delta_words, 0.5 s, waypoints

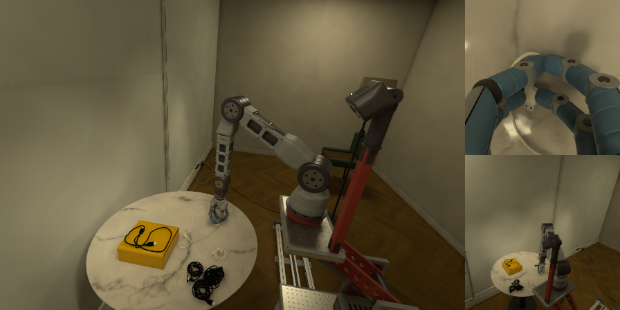R -9 818 981, -4 100 1, -93 -4 35, 0, tips 18 -3 148, 18 8 147, -18 -1 145, -18 -25 145. Base. Camera 835, 4 39 92, 100 -9 0

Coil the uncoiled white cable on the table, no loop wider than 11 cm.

R right 2 down 4 near 3 tipnear 1 cw 62 tipleft 1 open 1t500509496i500489496m500495499r500500500 B500500500
